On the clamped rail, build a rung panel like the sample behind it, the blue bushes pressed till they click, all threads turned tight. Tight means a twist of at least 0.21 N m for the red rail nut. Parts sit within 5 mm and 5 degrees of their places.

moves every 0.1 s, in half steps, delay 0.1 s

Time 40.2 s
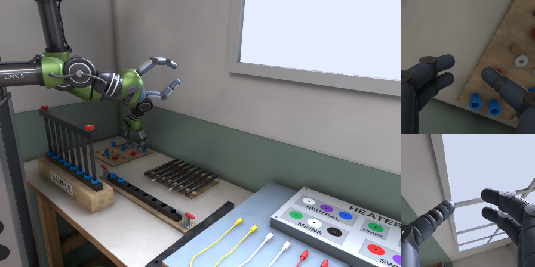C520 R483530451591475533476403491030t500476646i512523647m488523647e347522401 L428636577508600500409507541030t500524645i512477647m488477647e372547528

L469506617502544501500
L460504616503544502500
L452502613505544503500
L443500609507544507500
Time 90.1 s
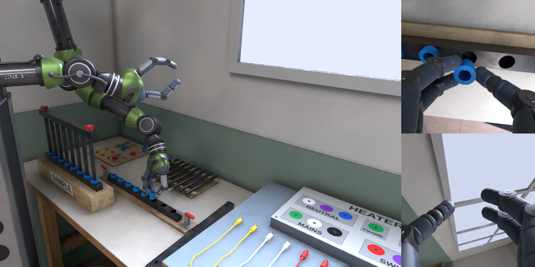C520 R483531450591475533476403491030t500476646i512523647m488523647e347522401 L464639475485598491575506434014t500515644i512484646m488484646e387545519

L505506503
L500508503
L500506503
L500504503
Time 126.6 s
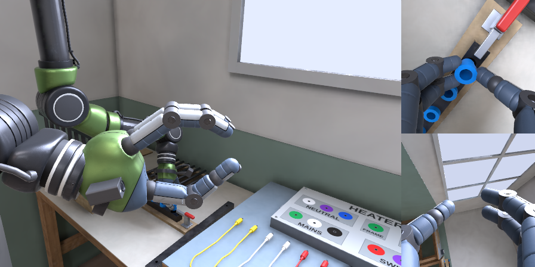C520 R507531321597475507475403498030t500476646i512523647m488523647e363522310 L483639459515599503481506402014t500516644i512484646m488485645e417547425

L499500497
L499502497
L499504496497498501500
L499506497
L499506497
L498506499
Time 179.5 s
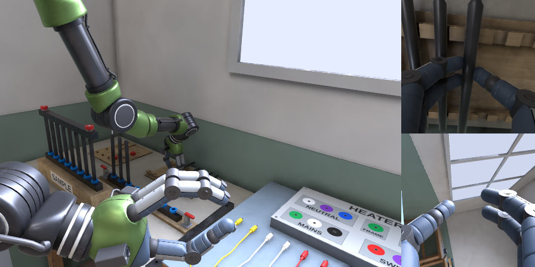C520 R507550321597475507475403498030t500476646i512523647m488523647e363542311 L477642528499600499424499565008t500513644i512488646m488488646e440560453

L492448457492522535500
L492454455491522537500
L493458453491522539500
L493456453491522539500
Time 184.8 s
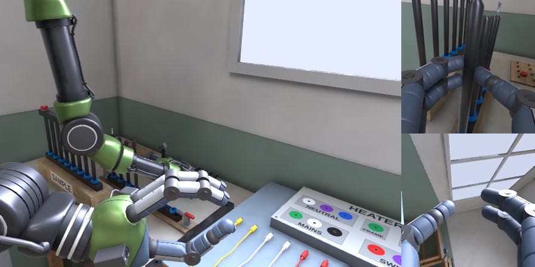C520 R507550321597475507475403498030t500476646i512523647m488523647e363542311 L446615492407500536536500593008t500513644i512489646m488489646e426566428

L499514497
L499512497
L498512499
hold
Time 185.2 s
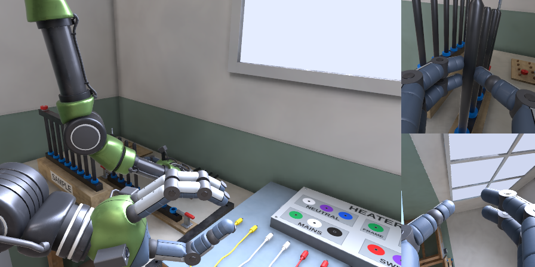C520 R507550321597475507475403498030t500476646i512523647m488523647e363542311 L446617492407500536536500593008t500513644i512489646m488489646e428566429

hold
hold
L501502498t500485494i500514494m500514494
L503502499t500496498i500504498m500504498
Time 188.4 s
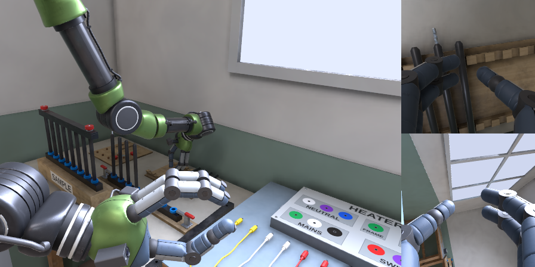C520 R507550321597475507475403498030t500476646i512523647m488523647e363542311 L479633517471596496439485578019t500519646i512482647m488482647e445560449

L518516527509478463500
L517518525510478463500
L512532519508484471500
L509542511505488480500
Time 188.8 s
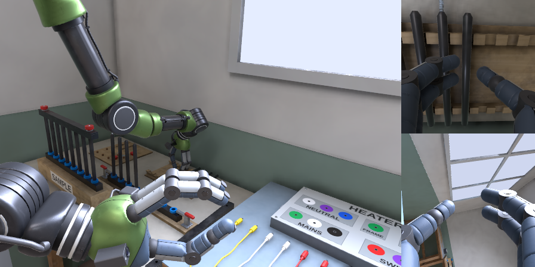C520 R507550321597475507475403498030t500476646i512523647m488523647e363542311 L483637522494600499427496568019t500519646i512482647m488482647e442560450

L504536506
L502518501501498496500
hold
hold
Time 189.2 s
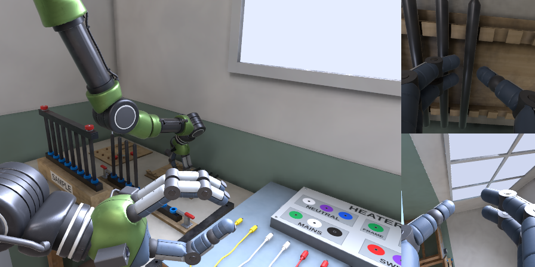C520 R507550321597475507475403498030t500476646i512523647m488523647e363542311 L484643523500600500424500565019t500519646i512482647m488482647e442560451

hold
hold
L498498499
L498506499
L497518501
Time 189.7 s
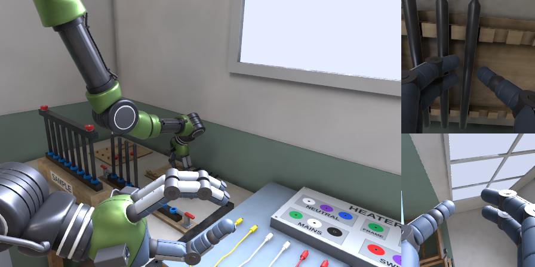C520 R507550321597475507475403498030t500476646i512523647m488523647e363542311 L484643523500600500424500565019t500519646i512482647m488482647e442560451

L496528499
L496530499500498500500
L496522499
L498510499
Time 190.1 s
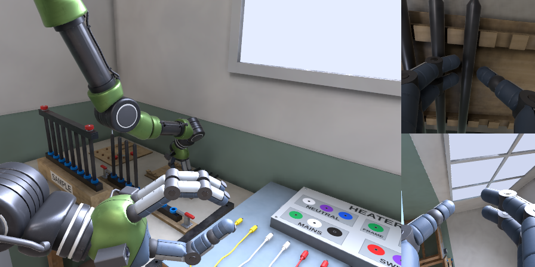C520 R507550321597475507475403498030t500476646i512523647m488523647e363542311 L484648523500600500424500565019t500519646i512483647m488483647e443559452

Li500499500m500499500
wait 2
L501502498t500495500i500504500m500504500
hold
Lt500495500i500504500m500504500
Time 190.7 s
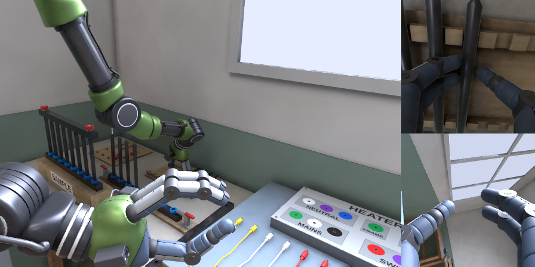C520 R507550321597475507475403498030t500476646i512523647m488523647e363542311 L483648523500600500424500565016t500518646i512485646m488485646e443559453

Lt500496498i500502499m500502499
Lt500486493i500509496m500509496
Lt500478488i500516492m500516492
L499482497t500478488i500517492m500517492
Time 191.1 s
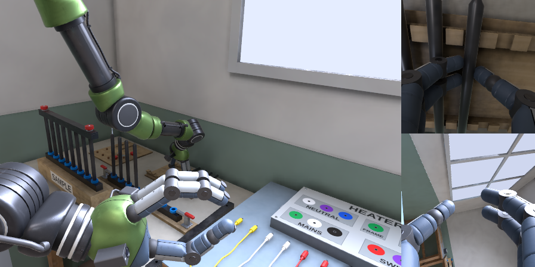C520 R507550321597475507475403498030t500476646i512523647m488523647e363542311 L484649523500600500424500565009t500514645i512487646m488487646e444559453

L499452497i500518492m500518492
L496430492499506508500
L491428482497514520500
L486444472496520530500
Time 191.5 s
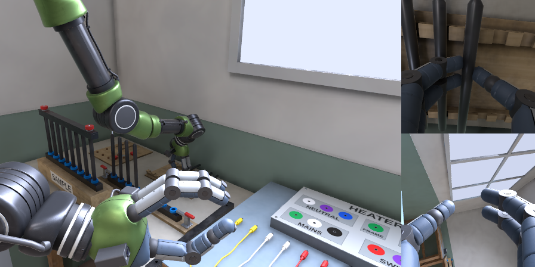C520 R507550321597475507475403498030t500476646i512523647m488523647e363542311 L484642523499600500424499565008t500512644i512488646m488487646e442560451

L486460468495522534500
L485470465494524536500
L484474467493524538500
L484474467493524538500
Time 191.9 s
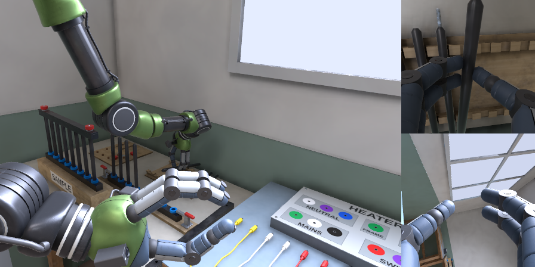C520 R507550321597475507475403498030t500476646i512523647m488523647e363542311 L481634517479598498435487575008t500512644i512488646m488487646e443561448

L484474467493524538500
L485474465494524536500
L483474464494524536500
L483476464494524536500
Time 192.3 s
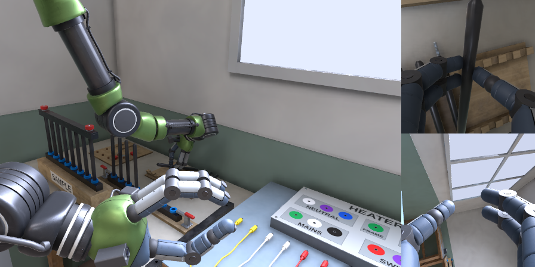C520 R507550321597475507475403498030t500476646i512523647m488523647e363542311 L477629512456590499452477584008t500512644i512488646m488487646e445561446

L483476464495524539500
L485476465495524539500
L484476467494524536500
L482476466494524536500
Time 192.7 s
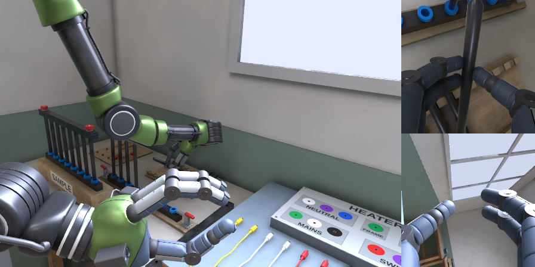C520 R507550321597475507475403498030t500476646i512523647m488523647e363542311 L474625506437577505471471591008t500512644i512488646m488487646e445561442

L482476466494524536500
L483476464494524536500
L481476464494524536500t500480490i500518491m500519491
L481476464494524536500
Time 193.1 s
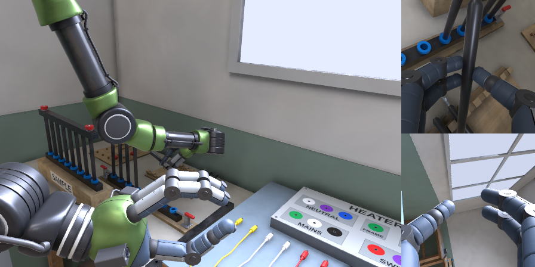C520 R507550321597475507475403498030t500476646i512523647m488523647e363542311 L471620500422562513492470595008t500512644i512488646m488487646e443562438

L481476464493524538500
L483476464495522539500
L480478466495522539500
L480478466494524536500
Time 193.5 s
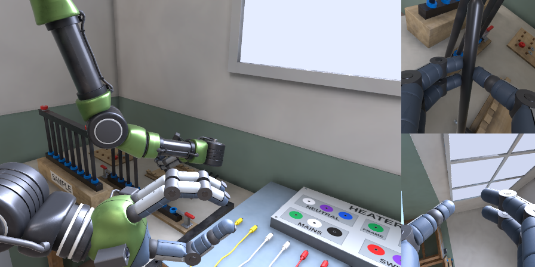C520 R507550321597475507475403498030t500476646i512523647m488523647e363542311 L468615494413543524514475596008t500512644i512488645m488487646e440564434

L480478466494524536500
L480476466494524536500
L478476465494524536500
L478476465494524536500
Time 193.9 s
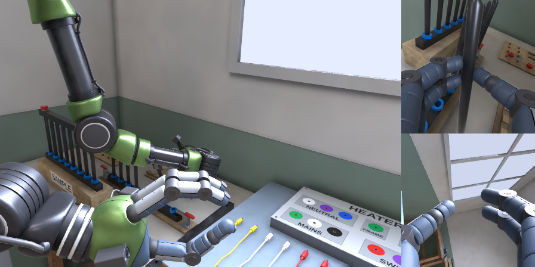C520 R507550321597475507475403498030t500476646i512523647m488523647e363542311 L464611488410523536533484593008t500512644i512488645m488487646e433565430

L480478466496524537500
L478488471495520532500
L476508483496514524500
L479518495497508514500
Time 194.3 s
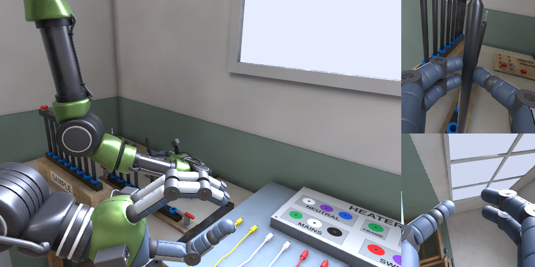C520 R507550321597475507475403498030t500476646i512523647m488523647e363542311 L461607482413505549549496587008t500512644i512488645m488487646e425566426

L487516500
hold
hold
hold
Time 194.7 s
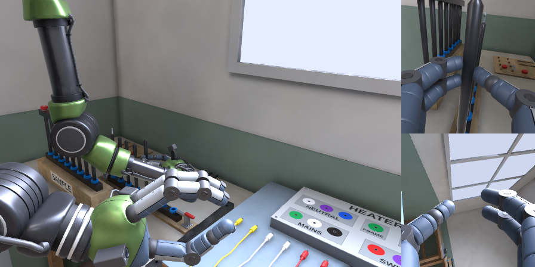C520 R507550321597475507475403498030t500476646i512523647m488523647e363542311 L458609482415500552552500585008t500512644i512488645m488487646e423567426

Lt500481491
L497500501
L494500504
L489500507
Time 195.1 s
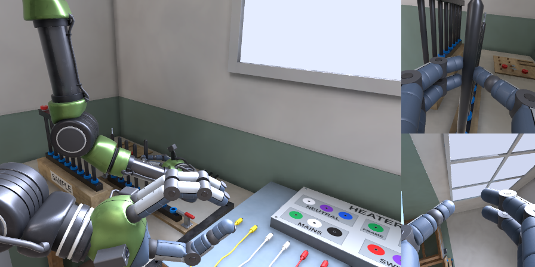C520 R507550321597475507475403498030t500476646i512523647m488523647e363542311 L458609482415500552552500585008t500512644i512488645m488488646e423567426

L487498508502498501500
L489500507
L492506504
L497510501
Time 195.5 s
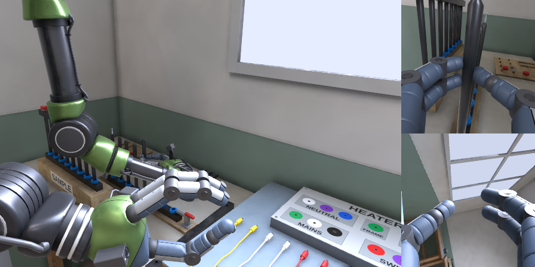C520 R507550321597475507475403498030t500476646i512523647m488523647e363542311 L456610483414500551551499586008t500512644i512488645m488488646e422567426

L497512501
L500512500501500498500
L500512500
L500512500
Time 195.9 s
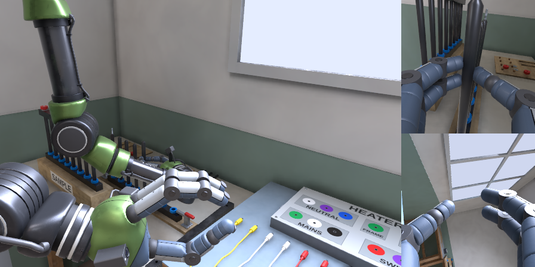C520 R507550321597475507475403498030t500476646i512523647m488523647e363542311 L456612483414500551551499586008t500512644i512488645m488488646e423567426

L498512499
L498514499
L498514499
L500514500
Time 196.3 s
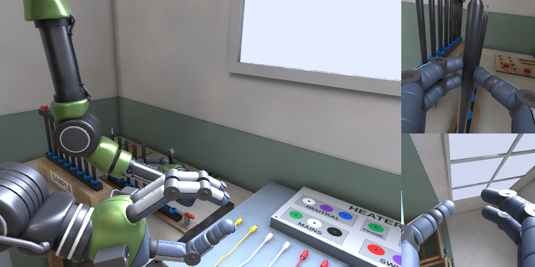C520 R507550321597475507475403498030t500476646i512523647m488523647e363542311 L456614483414500551551499586008t500512644i512488645m488488646e425566426

L500512500
L500512500
L498512499
L498512499i500519491m500520490
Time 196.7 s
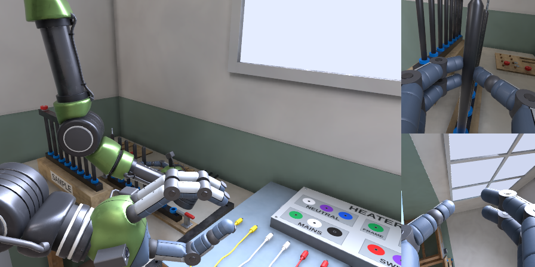C520 R507550321597475507475403498030t500476646i512523647m488523647e363542311 L456617483414500551551499586008t500512644i512488645m488488646e426566427

hold
hold
hold
L500502500t500487494i500513494m500514494
Lt500496499i500504499m500504499
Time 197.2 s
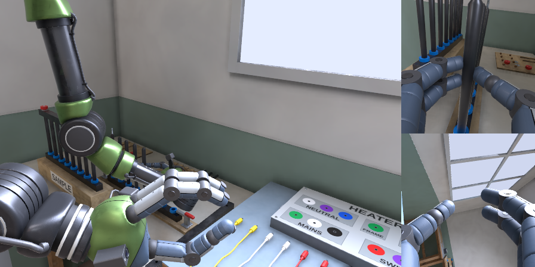C520 R507550321597475507475403498030t500476646i512523647m488523647e363542311 L456618483414500551551499586008t500513644i512488645m488488645e428566427

L503502499t500501500i500499500m500499500
L506502496t500502500i500498500m500498500
L527498484
L549494475501498496500
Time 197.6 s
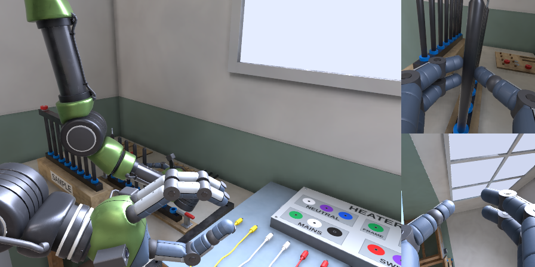C520 R507550321597475507475403498030t500476646i512523647m488523647e363542311 L457618483414500551551499586012t500515644i512486646m488486646e428566427

L560494480503492486500i500499500m500499500
L554502497505484474500t500502501i500498501m500498501
L542508514505478466500i500497501m500498501
L532510524504476463500t500503501m500498501
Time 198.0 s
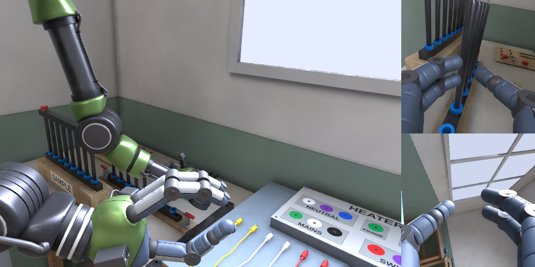C520 R507550321597475507475403498030t500476646i512523647m488523647e363542311 L467618480412508546545492589014t500516645i512485646m488485646e438565428

L524510527505476461500
L522512527505476461500
L522512527507476462500m500499500
L524512527506476464500
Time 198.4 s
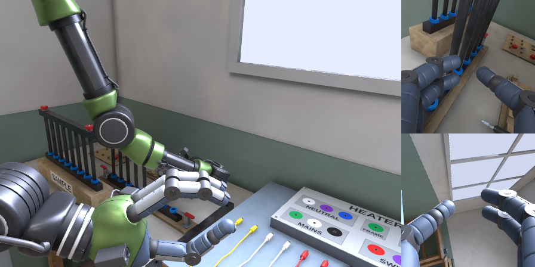C520 R507550321597475507475403498030t500476646i512523647m488523647e363542311 L472621485410528533528481594018t500518645i512483646m488483647e446562432

L522512527506476464500
L522512527505476461500
L522512529505478461500
L522510529507478462500
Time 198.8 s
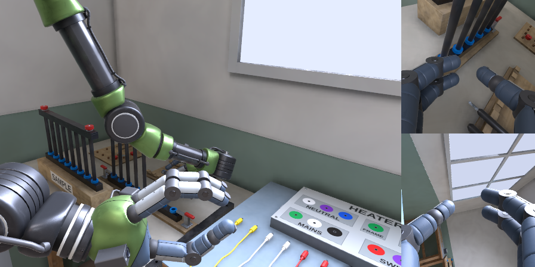C520 R507550321597475507475403498030t500476646i512523647m488523647e363542311 L476624489414547520508473596018t500518645i512483646m488483647e451560436

L521510526506476464500
L521512526506476464500
L522512527506476464500
L522512527507478462500
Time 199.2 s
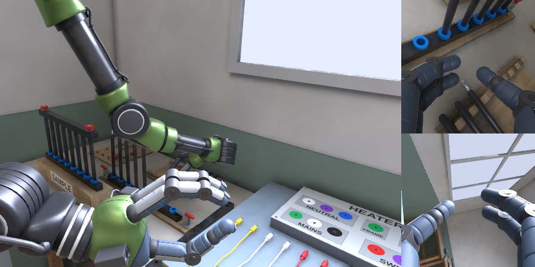C520 R507550321597475507475403498030t500476646i512523647m488523647e363542311 L481627494425565511487470594018t500518645i512483646m488483647e453559440

L521512526507476462500
L519512525505476461500
L519512525504476463500
L519512525506478464500
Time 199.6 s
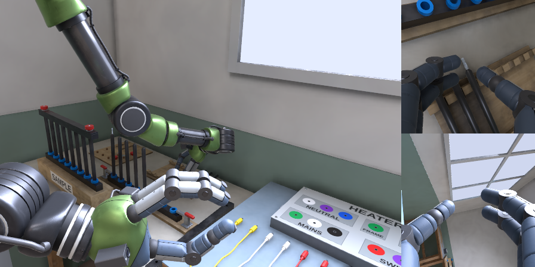C520 R507550321597475507475403498030t500476646i512523647m488523647e363542311 L485630499441581503466472590018t500518645i512483646m488483647e453558443

L521512526506478464500
L521512526507476462500
L521512526507476462500
L519512524507476462500
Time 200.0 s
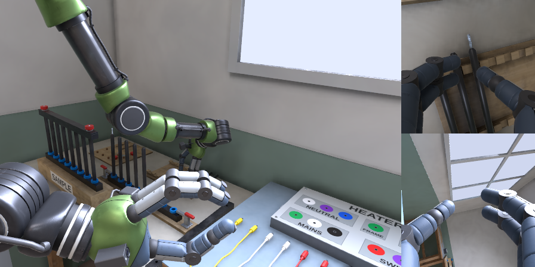C520 R507550321597475507475403498030t500476646i512523647m488523647e363542311 L490632504461592499448479583018t500518645i512483646m488483647e451558446

L517512523506476464500
L519514524506476464500
L519514525506476464500
L519518524506478464500
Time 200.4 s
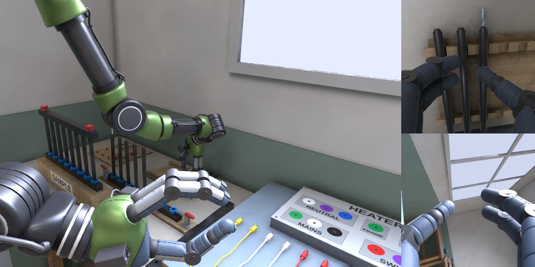C520 R507550321597475507475403498030t500476646i512523647m488523647e363542311 L494635508483599498432490573018t500518645i512483646m488483647e448559447

L513532517503484472500
L507544511502490482500
L501534504
L500516500501498496500
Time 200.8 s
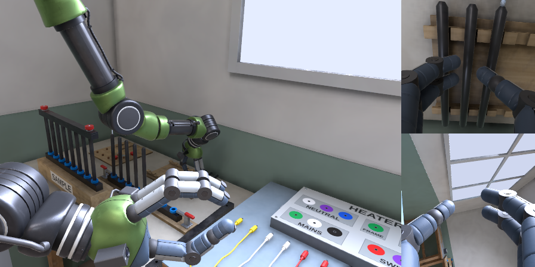C520 R507550321597475507475403498030t500476646i512523647m488523647e363542311 L497642512499600499425500566018t500518645i512483646m488483647e447559448

hold
hold
hold
L500512500
L500524500
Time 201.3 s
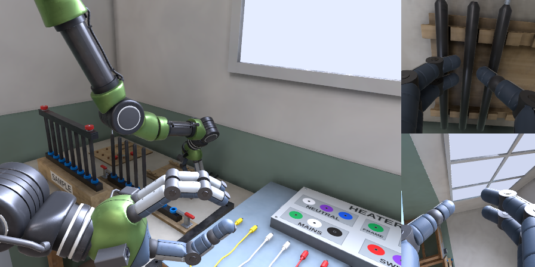C520 R507550321597475507475403498030t500476646i512523647m488523647e363542311 L497643512500600500424500565018t500518645i512483646m488483647e447559448

L500530500
L498526499
L498518499
Li500499500
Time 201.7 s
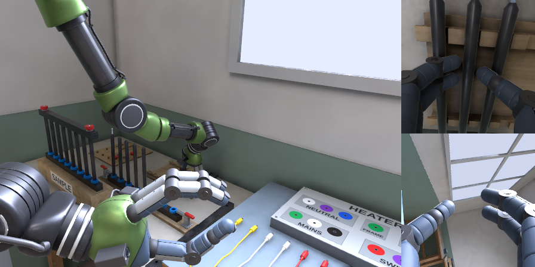C520 R507550321597475507475403498030t500476646i512523647m488523647e363542311 L497647512500600500424500566018t500518645i512483646m488484646e449558450

hold
Li500497501m500497501
hold
Lt500497500i500502501m500502501
Lt500496501i500503501m500503501
Lt500496500i500504500m500504500
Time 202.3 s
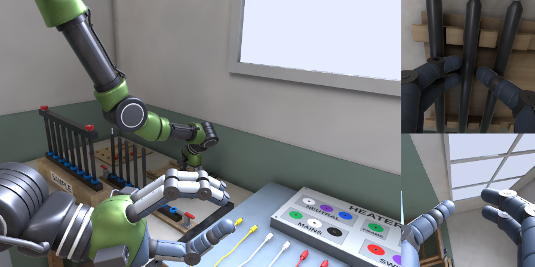C520 R507550321596475507475403498030t500476646i512523647m488523647e363542311 L497648512500600500424500565016t500518645i512485646m488485646e449558450

L499500497t500499500i500499500m500500499
Lt500491495i500506497m500506497
Lt500482490i500513494m500513494
L499494497t500477487i500518492m500518492
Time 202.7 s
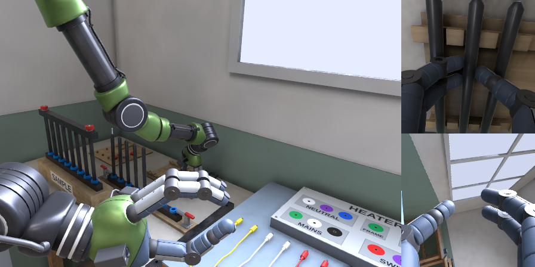C520 R507550321597475507475403498030t500476646i512523647m488523647e363542311 L497648512500600500424500565010t500515645i512487646m488488646e449558450

L499466497i500518492m500518492
L498436495501502504500t500479490m500519492
L492426487501510515500t500480490i500519491m500519491
L485436476499518527500
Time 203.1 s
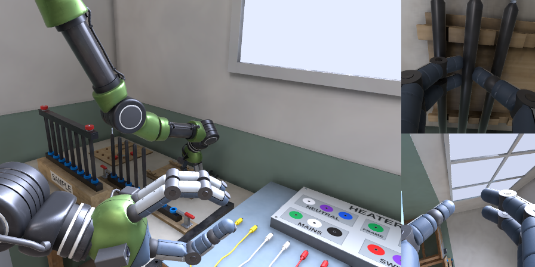C520 R507550321597475507475403498030t500476646i512523647m488523647e363542311 L497644512499600500425500566008t500512643i512488646m488488646e447559449

L483454471498524535500
L481466468498526537500
L481472468498526537500
L481474468495526539500
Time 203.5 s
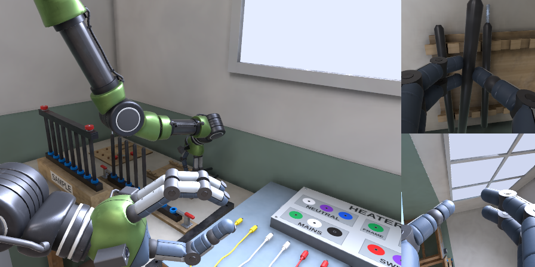C520 R507550321597475507475403498030t500476646i512523647m488523647e363542311 L494634507481598500435487575008t500512643i512488646m488488646e448560446

L481476468495526539500
L481474468498526537500
L480474466498526537500
L480474466498528537500
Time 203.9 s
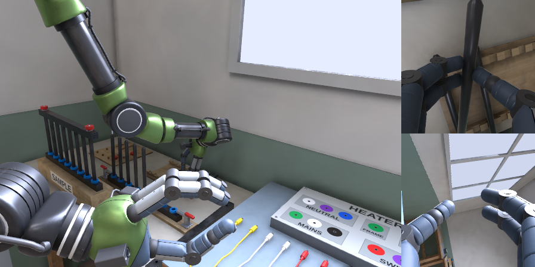C520 R507550321597475507475403498030t500476646i512523647m488523647e363542311 L490630502458591503453475585008t500512643i512488646m488488646e450559443

L479476468497526539500
L479476468498526537500
L479476468498526537500
L478476465498526537500
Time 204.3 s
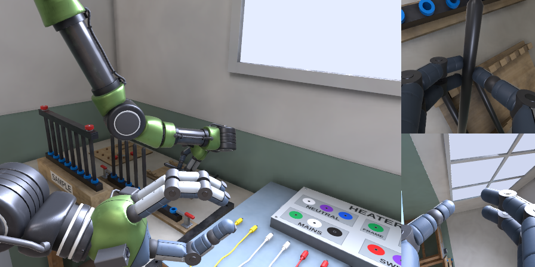C520 R507550321597475507475403498030t500476646i512523647m488523647e363542311 L486625496439578511475468591008t500512643i512488646m488488646e450560440

L478476467498526537500
L478476467496526537500
L478476467495526539500
L480476466497526539500
